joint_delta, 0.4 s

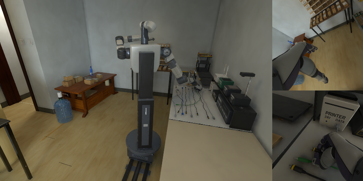R joints -13 32 36 65 0 -42 93, 299 -771 -3, 45 -15 -88, -32 -95 0, 5, tips 18 32 107, 19 61 108, 6 43 74, -10 40 66, -22 39 60. L joints 108 9 -85 97 72 -94 86, 516 -71 481, 0 0 -100, -100 0 0, 96, tips 15 12 123, 21 -106 124, 4 -106 125, -13 -107 122, -28 -104 102. Torso joints 830. Base. Camera -1368 170 719, 92 -5 -39, -6 -100 -1

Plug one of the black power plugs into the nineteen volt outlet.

R502500499496498502501496t500503498i501491498m500500500r500500500l500500500 L500499500499500500500500 B500500500
